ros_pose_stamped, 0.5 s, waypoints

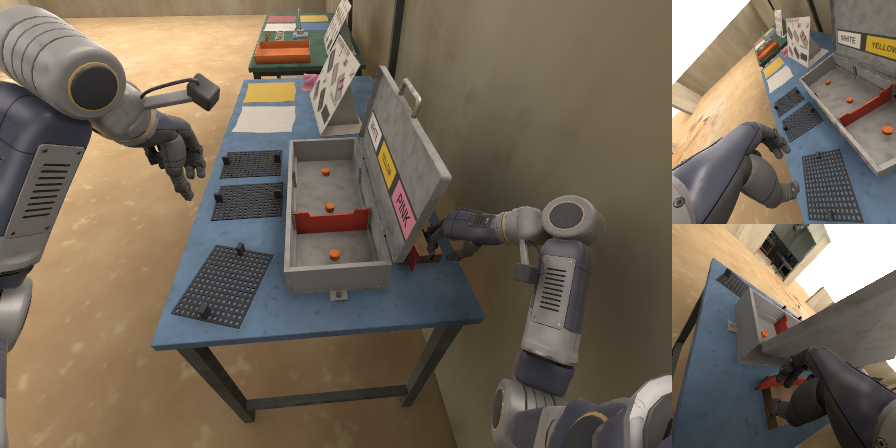R 486 -293 122, 24 10 -97, 59 78 22, 22, tips 15 28 125, 23 65 126, 6 65 125, -10 40 66, -21 40 59. L 531 166 323, 0 0 -100, -100 0 0, 40, tips 15 -19 125, 24 -74 126, 6 -74 125, -10 -40 66, -21 -39 60. Base. Head -8 45. Camera 114 -12 616, 70 -10 -71, -14 -99 0
right_pose: {position: {x: 0.4860, y: -0.2932, z: 0.1217}, orientation: {x: 0.323, y: 0.937, z: 0.086, w: 0.098}}
right_gripper: {position: 0.0223}
right_thumb: {thumb_x: 0.0146, thumb_y: 0.0279, thumb_z: 0.1246}
right_index: {index_x: 0.0232, index_y: 0.0655, index_z: 0.1257}
right_middle: {middle_x: 0.0059, middle_y: 0.0649, middle_z: 0.1252}
right_ring: {ring_x: -0.0100, ring_y: 0.0399, ring_z: 0.0661}
right_little: {little_x: -0.0213, little_y: 0.0396, little_z: 0.0591}
left_pose: {position: {x: 0.5314, y: 0.1659, z: 0.3232}, orientation: {x: 0.707, y: -0.707, z: -0.001, w: 0.001}}
left_gripper: {position: 0.0401}
left_thumb: {thumb_x: 0.0147, thumb_y: -0.0192, thumb_z: 0.1245}
left_index: {index_x: 0.0238, index_y: -0.0744, index_z: 0.1256}
left_middle: {middle_x: 0.0062, middle_y: -0.0742, middle_z: 0.1251}
left_ring: {ring_x: -0.0099, ring_y: -0.0405, ring_z: 0.0658}
left_little: {little_x: -0.0215, little_y: -0.0393, little_z: 0.0599}
base: {forward: 0.0000, left: 0.0000, turn_left: 0.000}
head: {pan: -0.139, tilt: 0.786}

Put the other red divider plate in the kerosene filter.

right_pose: {position: {x: 0.6004, y: -0.2761, z: 0.1063}, orientation: {x: 0.055, y: 0.972, z: 0.156, w: 0.167}}
right_gripper: {position: 0.0228}
right_thumb: {thumb_x: 0.0140, thumb_y: 0.0277, thumb_z: 0.1246}
right_index: {index_x: 0.0226, index_y: 0.0658, index_z: 0.1258}
right_ring: {ring_x: -0.0102, ring_y: 0.0399, ring_z: 0.0654}
right_little: {little_x: -0.0210, little_y: 0.0396, little_z: 0.0591}
left_pose: {position: {x: 0.5314, y: 0.1658, z: 0.3232}, orientation: {x: 0.707, y: -0.707, z: -0.001, w: 0.001}}
left_gripper: {position: 0.0402}
left_thumb: {thumb_x: 0.0148, thumb_y: -0.0184, thumb_z: 0.1245}
left_middle: {middle_x: 0.0062, middle_y: -0.0743, middle_z: 0.1251}
left_little: {little_x: -0.0213, little_y: -0.0393, little_z: 0.0600}
base: {forward: 0.0001, left: 0.0000, turn_left: 0.000}
head: {pan: -0.137, tilt: 0.786}
